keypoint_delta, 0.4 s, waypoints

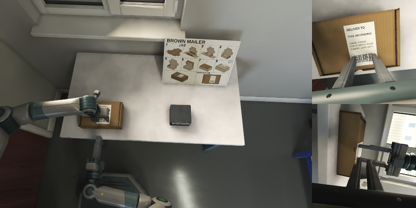R -299 1055 173, 2 14 99, 0 -99 14, 14. L -297 1085 287, 0 100 0, 100 0 -2, 45. Base. Camera 1969, 0 94 33, 100 0 0

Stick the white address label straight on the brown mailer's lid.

R500500501501539494501460505 L501402530564501499434501500 B500500500
